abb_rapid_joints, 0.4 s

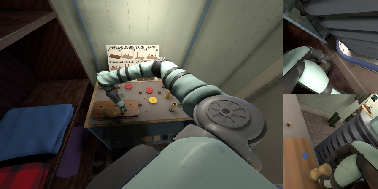R joints 74 39 -83 81 151 -117 -89, 397 -139 912, -1 0 -100, -100 -5 1, 27, tips 13 20 105, 18 59 105, 3 59 105. L joints -16 14 -31 41 -36 4 37, 39 247 466, -25 13 -96, -85 44 28, 81, tips 13 10 103, 18 -89 104, 3 -90 105. Torso joints 312. Base. Head -36 48. Camera 86 -45 1436, 50 -39 -77, -58 -81 4
T_ROB_R: MoveAbsJ [74.1,38.6,-82.6,80.8,150.6,-117.0,-89.1], vmax, fine, tool0;
T_ROB_R: g_MoveTo 26.8;
T_ROB_R: Set_thumb [12.6,19.6,104.6];
T_ROB_R: Set_index [18.0,59.1,105.3];
T_ROB_R: Set_middle [3.0,59.0,105.0];
T_ROB_L: MoveAbsJ [-15.9,13.9,-31.0,41.5,-36.5,3.7,37.1], vmax, fine, tool0;
T_ROB_L: g_MoveTo 80.6;
T_ROB_L: Set_thumb [12.7,10.4,103.3];
T_ROB_L: Set_index [17.8,-89.0,104.3];
T_ROB_L: Set_middle [3.4,-89.5,105.2];
Set_torso [312.1];
Set_base [0.0,0.0,0.0];
Set_head [-35.6,47.9];

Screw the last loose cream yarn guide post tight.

T_ROB_R: MoveAbsJ [73.7,39.3,-82.3,81.4,150.2,-115.4,-87.7], vmax, fine, tool0;
T_ROB_R: g_MoveTo 16.9;
T_ROB_R: Set_thumb [12.6,23.9,104.6];
T_ROB_R: Set_index [18.0,54.1,105.3];
T_ROB_R: Set_middle [3.0,53.9,105.0];
T_ROB_L: Set_thumb [12.7,10.3,103.3];
Set_base [0.1,-0.1,0.0];
